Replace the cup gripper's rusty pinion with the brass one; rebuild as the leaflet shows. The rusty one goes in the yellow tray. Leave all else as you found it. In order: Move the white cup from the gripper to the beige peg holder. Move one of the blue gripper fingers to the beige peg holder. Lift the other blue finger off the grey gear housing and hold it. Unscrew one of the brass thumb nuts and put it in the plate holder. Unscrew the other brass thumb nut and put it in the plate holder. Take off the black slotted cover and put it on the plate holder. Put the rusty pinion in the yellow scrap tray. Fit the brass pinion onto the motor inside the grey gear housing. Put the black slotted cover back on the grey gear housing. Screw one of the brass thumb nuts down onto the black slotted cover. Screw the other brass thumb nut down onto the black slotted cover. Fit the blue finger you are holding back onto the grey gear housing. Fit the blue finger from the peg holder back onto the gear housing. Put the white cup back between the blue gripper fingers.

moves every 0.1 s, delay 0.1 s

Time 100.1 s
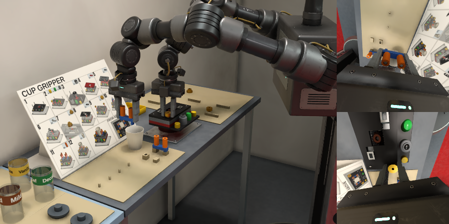C522 R495660630500600500596500473025e531566677 L462647591500600500415500552055e520566568

R500500499500441500500e500500501
R500500499499441500500e500499501
R500500499499441500500e500499500
R500499499500443500500
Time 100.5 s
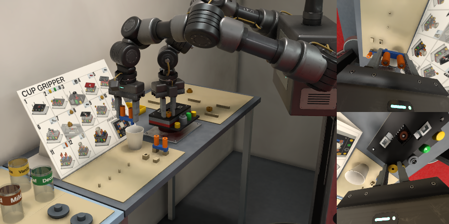C522 R495661630500600500586500551025e531566677 L462647591500600500415500552055e520566568

R500499499500453500500
R501499499500465500500
R500498500500480500500
R500497500
